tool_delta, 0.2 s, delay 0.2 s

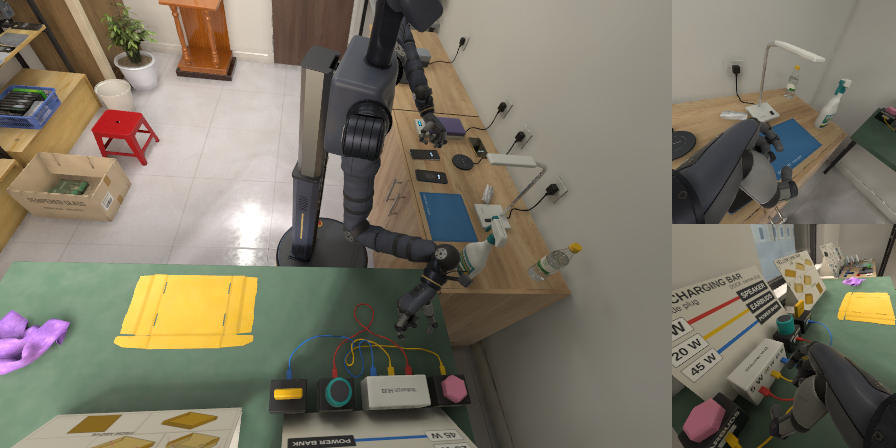R 317 784 217, 18 70 -69, -97 0 -26, 39, tips 14 10 115, 15 84 116, 6 44 74, -10 40 66, -21 39 60. L 481 757 957, -26 64 -72, -94 0 34, 13, tips 18 -27 106, 17 -67 108, 6 -44 74, -10 -40 66, -21 -39 60. Base. Camera 917, 10 81 58, 99 -13 0

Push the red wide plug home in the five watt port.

R491485449513509488501t501500501i500501500m500500500r500500499l500500500 L500500500500500500499t500500500i500500500m500500500r500500499l500500499 B500500500
